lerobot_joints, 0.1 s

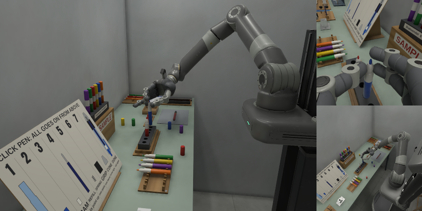R joints 74 51 43 107 20 70 -63, 564 -105 174, 38 85 -37, 92 -40 1, 8, tips 0 -15 176, 30 9 176, 0 16 178, -30 95 176. Torso joints 777. Base. Camera 365 950 522, 15 -94 -32, -99 -15 -1
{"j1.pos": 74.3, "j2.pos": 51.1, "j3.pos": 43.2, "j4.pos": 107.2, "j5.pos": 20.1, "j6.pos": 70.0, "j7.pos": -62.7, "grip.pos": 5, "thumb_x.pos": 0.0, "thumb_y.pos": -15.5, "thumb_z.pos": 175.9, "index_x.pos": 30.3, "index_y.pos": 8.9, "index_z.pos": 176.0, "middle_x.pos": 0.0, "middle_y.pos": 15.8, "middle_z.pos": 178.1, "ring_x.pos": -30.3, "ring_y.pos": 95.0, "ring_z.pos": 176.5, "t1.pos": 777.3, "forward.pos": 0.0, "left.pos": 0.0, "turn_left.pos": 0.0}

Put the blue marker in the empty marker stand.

{"j1.pos": 74.5, "j2.pos": 51.9, "j3.pos": 43.3, "j4.pos": 107.2, "j5.pos": 20.2, "j6.pos": 69.9, "j7.pos": -63.4, "grip.pos": 0, "thumb_x.pos": 0.0, "thumb_y.pos": -10.5, "thumb_z.pos": 173.9, "index_x.pos": 30.3, "index_y.pos": 8.5, "index_z.pos": 175.9, "middle_x.pos": 0.0, "middle_y.pos": 5.9, "middle_z.pos": 174.2, "ring_x.pos": -30.3, "ring_y.pos": 94.9, "ring_z.pos": 176.5, "t1.pos": 777.0, "forward.pos": 0.0, "left.pos": 0.0, "turn_left.pos": 0.0}
